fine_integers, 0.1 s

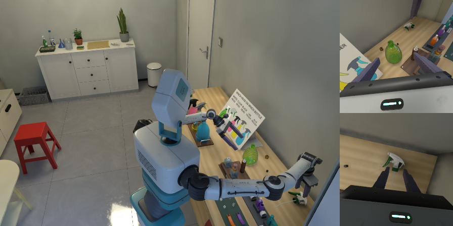R 645 -428 102, 16 -6 -98, -32 -95 0, 50. L 620 14 155, 34 -71 -61, -90 -44 1, 124. Base. Camera -427 -734 1239, 46 68 -57, 82 -57 -2
64524,-42789,10183,30562,-5046,2680,4978,61989,1371,15550,20891,-13011,10157,12357,0,0,0

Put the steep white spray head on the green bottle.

64513,-42781,10191,30572,-5049,2674,4978,63818,1705,13309,20855,-13021,10298,12357,4,-1,-1
